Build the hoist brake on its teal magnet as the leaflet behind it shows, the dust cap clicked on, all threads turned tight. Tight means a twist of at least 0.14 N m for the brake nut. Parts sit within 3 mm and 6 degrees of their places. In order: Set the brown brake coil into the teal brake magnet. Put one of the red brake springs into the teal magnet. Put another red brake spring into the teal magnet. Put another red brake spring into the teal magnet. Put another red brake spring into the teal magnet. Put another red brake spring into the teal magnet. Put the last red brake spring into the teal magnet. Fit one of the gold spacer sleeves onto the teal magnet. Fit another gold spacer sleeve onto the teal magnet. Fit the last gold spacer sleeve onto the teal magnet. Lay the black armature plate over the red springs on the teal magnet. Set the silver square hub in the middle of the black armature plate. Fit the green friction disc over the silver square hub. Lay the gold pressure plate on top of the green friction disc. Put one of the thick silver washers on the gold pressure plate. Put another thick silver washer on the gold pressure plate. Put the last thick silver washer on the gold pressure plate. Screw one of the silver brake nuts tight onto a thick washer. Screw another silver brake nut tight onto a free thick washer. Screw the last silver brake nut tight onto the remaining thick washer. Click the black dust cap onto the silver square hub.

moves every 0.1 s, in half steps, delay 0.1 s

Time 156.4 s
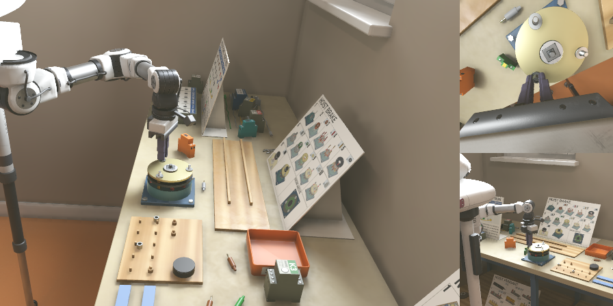C527 R461649522500600499457499410012e412604597

R500500500500578500509
R500500500500544500500
hold
hold
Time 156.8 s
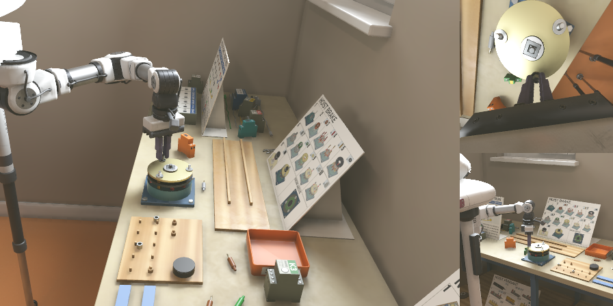C527 R461649522500600499421500438012e413605597

hold
hold
hold
hold
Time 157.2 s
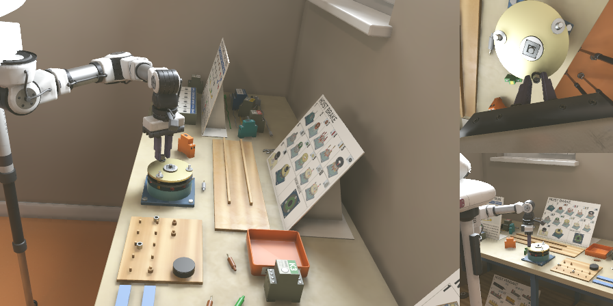C527 R461649522500600499421500438021e413605597

hold
R500500500500472500500
R500500500500442500500
R500500500500412500500
R500500500500394500500
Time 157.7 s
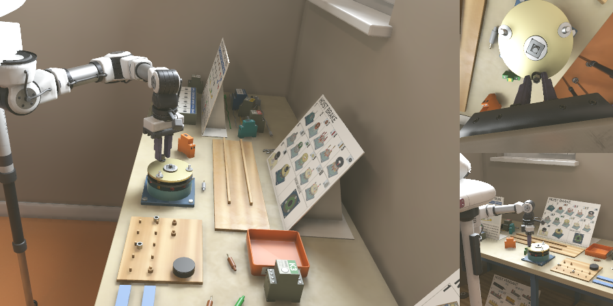C527 R461649522500600500440500420021e412603597

R502500501500386500500
R500500500500384500500
R500500500500382500500
R500500500500382500500
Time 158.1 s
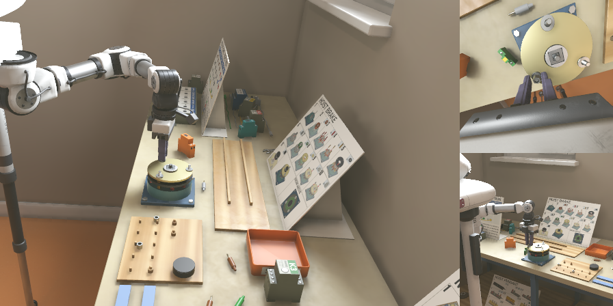C527 R461649522500600500506500400021e412600597

R500500500500382500500
R500500500500382500500
R500500500500382500500
R500500500498384499500
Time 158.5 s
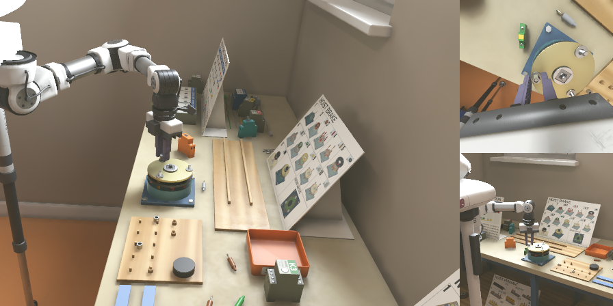C527 R461649522500600500578500438021e411595597

R500500500498384499500
R500500500500382500500
R500500500500382500500
R500500500500382500500
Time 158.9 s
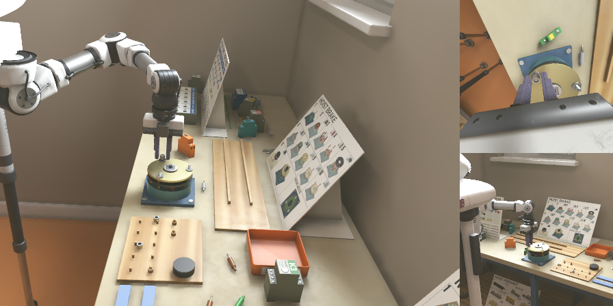C527 R461649522500600500596500526021e409587596

R500500500500382500500
R500500500500384500500e494472493
R500500500500384500500e500498500
R500500500500382500500
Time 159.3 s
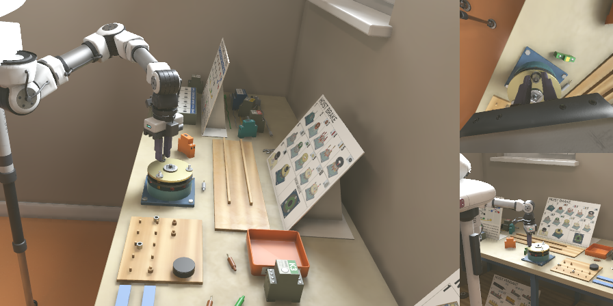C527 R461649522500600500546500589021e408583595

R500500500500382500500e502506501
R500500500500382500500e501508503
R500500500500382500500
R500500500500382500500e499502502
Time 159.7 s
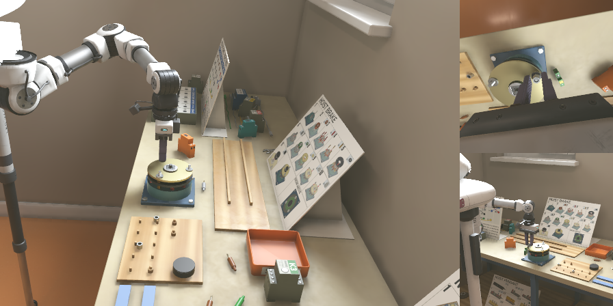C527 R461649522500600500465500594021e408582595

R500500500500384500500e499504502
R500500500500384500500e500500500
R500500500500382500500e499502502
R501500498500386500488e500500500
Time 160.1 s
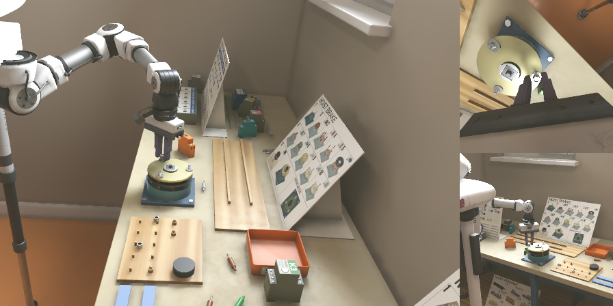C527 R461649522500600500412500547021e408583595

R500500500500402500500
R500500500500426500500
R500500500500482500500
R500500500500540500500
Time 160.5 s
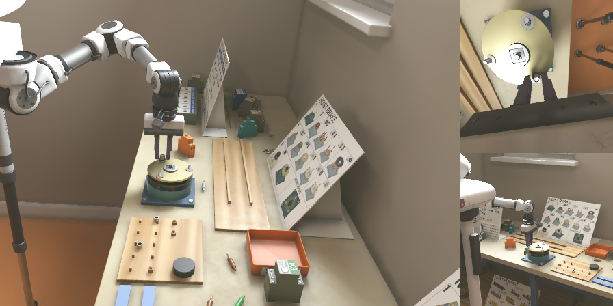C527 R461649522500600499402500479021e407581594

R502500501500584500500
R502500501500606500500e510538508
R502500501500616500495
R502500501500618500500
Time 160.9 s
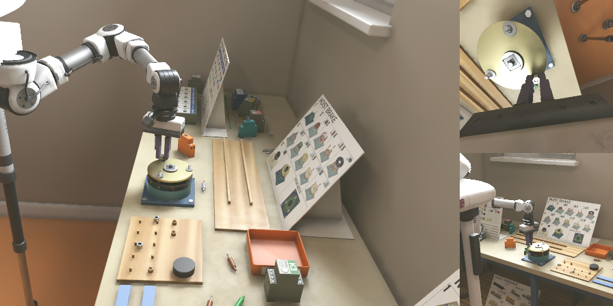C527 R461649522500600499407500536014e409587596

R502500501500618500500
R502500501500616500500
R502500501500616500500
R502500501500618500500
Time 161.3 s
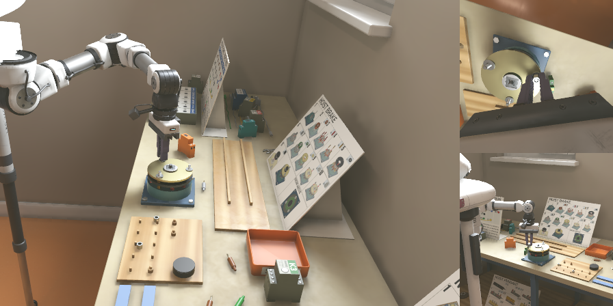C527 R461649522500600500464500593014e410592597

R502500501501618498500e505532504
R502500501501618498500
R502500501500618500500
R502500501500618500500
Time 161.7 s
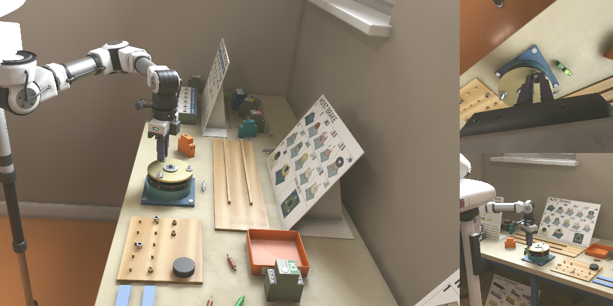C527 R461649522500600500535500594014e411597597

R502500501500616500500
R503500499500616500500
R503500499500618500500
R503500499500618500500
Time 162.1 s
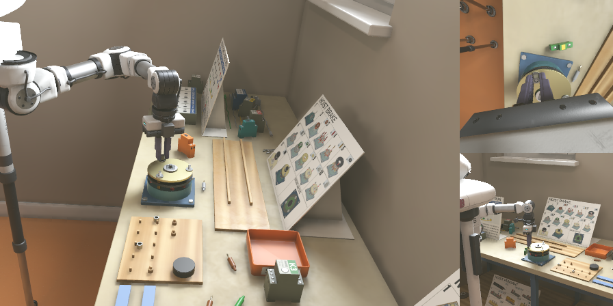C527 R461649522500600500593500537014e412601597

R502500501500618500500
R502500501500618500500e497494503
R502500501500618500500
R501500498500618500500
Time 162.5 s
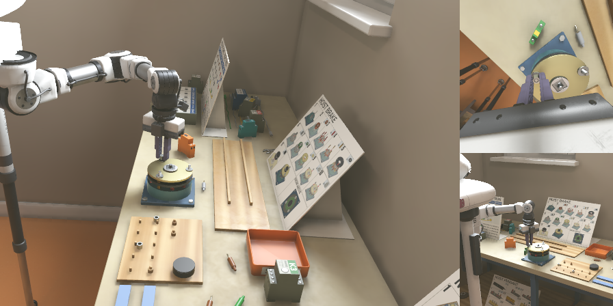C527 R461649522500600500585500447014e412603597

R501500498500618500500
R500500500500618500500
R500500500500616500500e497492501
R500500500500616500500e495478502
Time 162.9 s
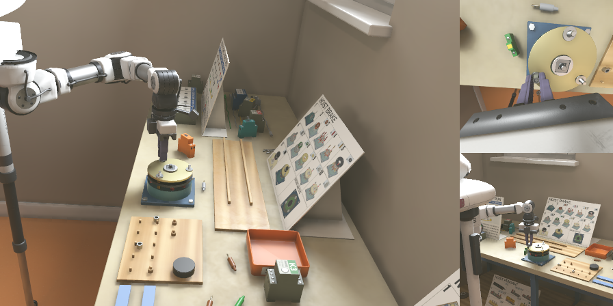C527 R461649522500600500517500402014e412605597

R500500500500618500500
R500500500500616500500
R500500500500600500500
R500500500500578500510
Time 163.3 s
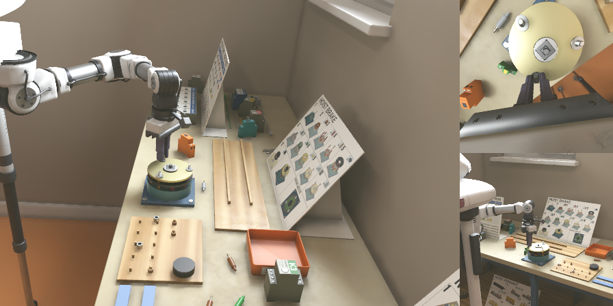C527 R461649522500600499448500415014e412604597

R500500500500544500507
hold
hold
hold
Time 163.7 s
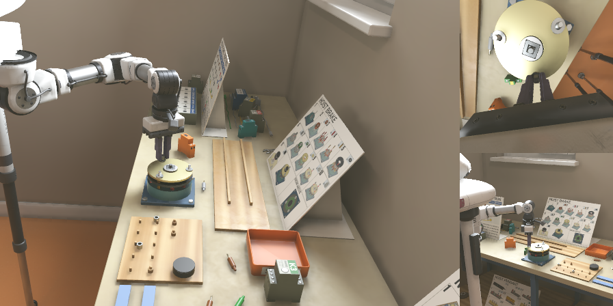C527 R461649522500600499421500439014e413606597

hold
hold
hold
R500500500500472500500
R500500500500442500500
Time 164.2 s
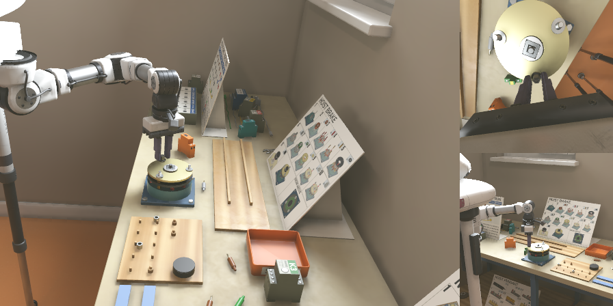C527 R461649522500600499425500433021e413605597

R500500500500412500500
R500500500500394500500
R500500500500386500500
R502500501500384500500
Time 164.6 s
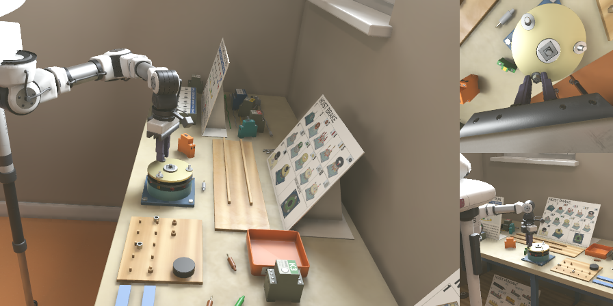C527 R461649522500600500476500403021e412603597

R500500500500382500500
R500500500498382499500
R500500500498382499500
R500500500500382500500
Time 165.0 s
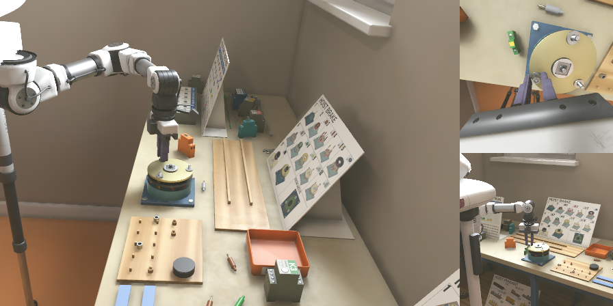C527 R461649522501600499564499423021e411597597

R500500500500382500500
R500500500500382500500
R500500500500382500500
R500500500500384500500
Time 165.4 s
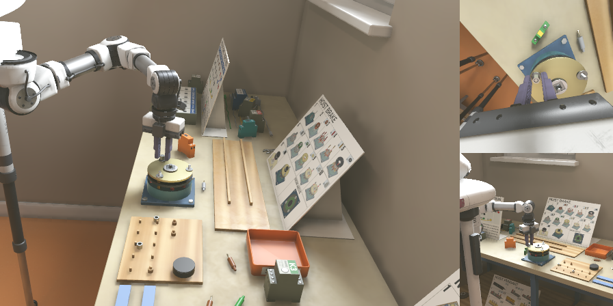C527 R461649522500600500600500496021e410591596

R500500500498384499500
R500500500498382499500
R500500500500382500500
R500498500500382500500
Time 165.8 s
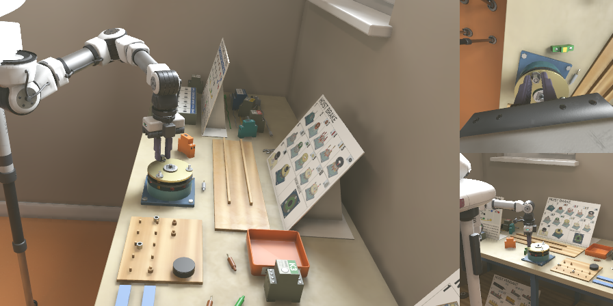C527 R461649522500600500571500571021e409585595

R500500500500382500500e495480496
R500500500500384500500e501508503
R500500500500384500500
R500500500500382500500e499502502
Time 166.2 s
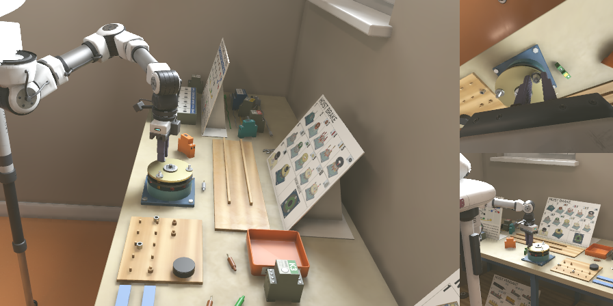C527 R461649522500600500496500600021e408583595

R500500500500382500500e499502502
R501500498498382499500
R500500500500382500500e499504502
R500498500500382500500e501506503
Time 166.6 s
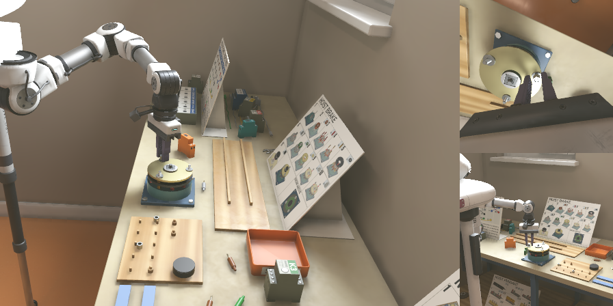C527 R461649522500600499430501571021e408582595

R500500500500384500500
R500500500500386500489
R500500500500402500500
R500500500500426500500
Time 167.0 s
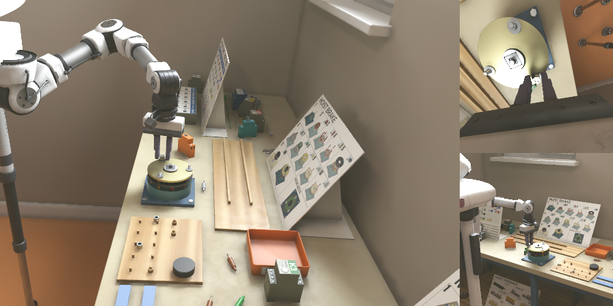C527 R461649522500600499400500498021e407580594

R500500500500482500500
R502500501500540500500
R502500501500584500500e507532509
R502500501500606500497
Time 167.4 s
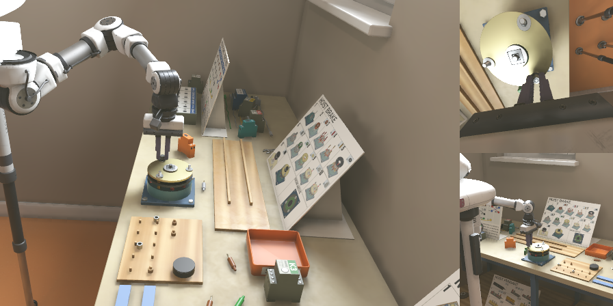C527 R461649522500600499400500506012e407580594

R502500501500616500497
R502500501500618500497
R502500501500618500497
R502500501500620500497e508538508
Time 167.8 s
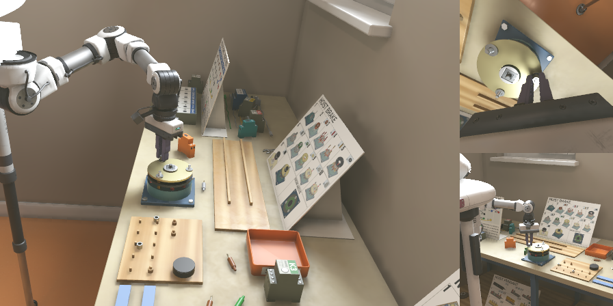C527 R461649522500600500436500577012e409586596

R502500501500620500497
R502500501500618500497
R502500501498618499500
R502500501498618499500
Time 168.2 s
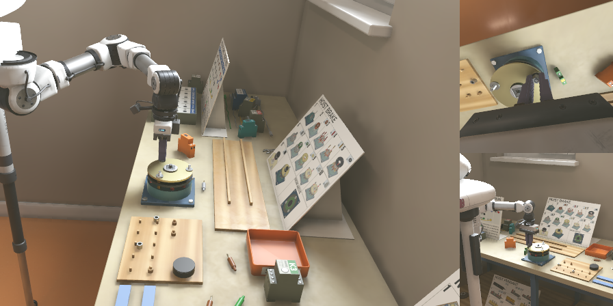C527 R461649522500600500515500599012e410593597

R502500501501618498500
R502500501501618498500
R502500501500618500500
R502500501500618500500
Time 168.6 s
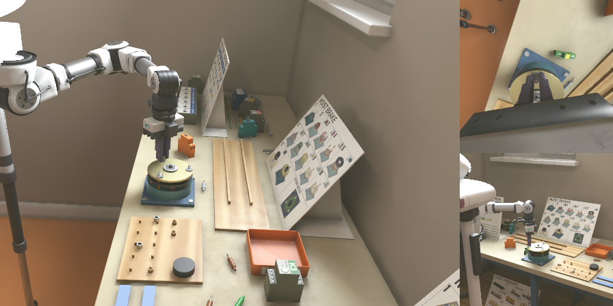C527 R461649522500600500583500555012e411598597

R502500501500618500500
R503500499500618500500e506530500
R503500499500618500500
R503500499498618499500
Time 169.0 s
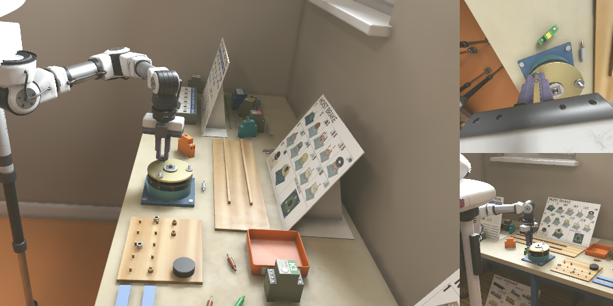C527 R461649522500600500597500475012e412603597

R502500501500618500500
R502500501500616500500e497496503
R500500500500616500500e498484499
R500500500500618500500
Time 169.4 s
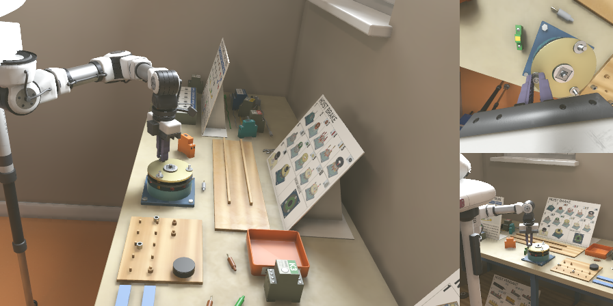C527 R461649522500600500547500412012e412603597

R500500500500618500500
R500500500500618500500
R500500500500618500500
R500500500500614500500
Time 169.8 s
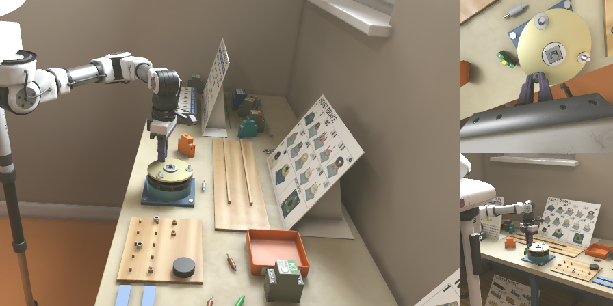C527 R461649522500600500466500406012e413606597

R500500500500598500500
R500500500500578500509
R502500501500544500500
R502500501500516500500
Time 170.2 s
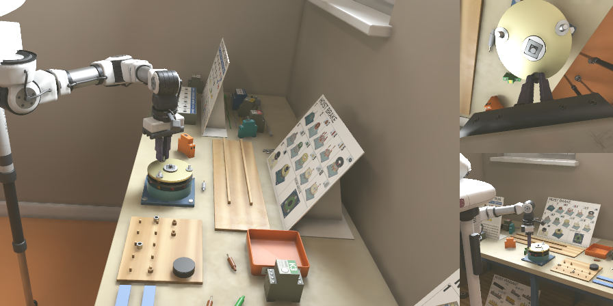C527 R461649522500600500423500437012e413608597

hold
hold
hold
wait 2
R500500500500474500500
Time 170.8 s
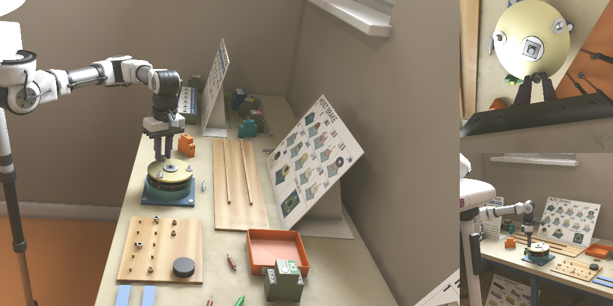C527 R462649522500600500421500438021e413608597

R500500500500444500500
R500500500500416500500
R498502499500400500500
R498500499500392500500
